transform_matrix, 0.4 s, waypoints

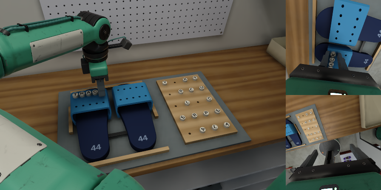R 489 -185 399, 0 0 -100, 0 -100 0, 110. L 603 344 96, -1 0 -100, -100 -9 1, 28. Camera 75 304 565, 71 -13 -69, -15 -99 3
right matrix: 1.000 -0.001 -0.003 0.489 -0.001 -1.000 -0.001 -0.185 -0.003 0.001 -1.000 0.399; gripper: 0.110
left matrix: 0.093 -0.996 -0.007 0.603 -0.996 -0.093 0.000 0.344 0.000 0.007 -1.000 0.096; gripper: 0.028

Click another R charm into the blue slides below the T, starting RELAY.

right matrix: 1.000 -0.001 -0.001 0.488 -0.001 -1.000 0.000 -0.185 -0.001 0.000 -1.000 0.400
left matrix: 0.212 -0.977 -0.001 0.608 -0.977 -0.212 0.003 0.301 -0.003 0.000 -1.000 0.119
